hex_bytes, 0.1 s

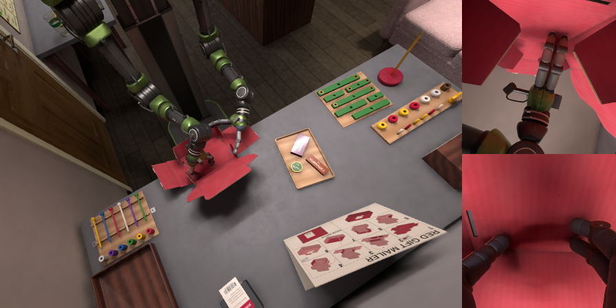R -248 1013 392, 9 99 -7, 74 -2 67, 64, tips 0 -41 145, 12 40 147, -12 40 147. L -153 945 506, -74 36 -57, 63 5 -78, 126, tips 0 93 134, 12 -91 136, -12 -92 136. Base. Camera 1813, -10 91 41, 99 11 0

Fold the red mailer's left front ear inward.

7FB7FF7DC8008008007E48008008008008008008008008007FE8027F97E97E47F40008007A682180085781E80085A821800800800
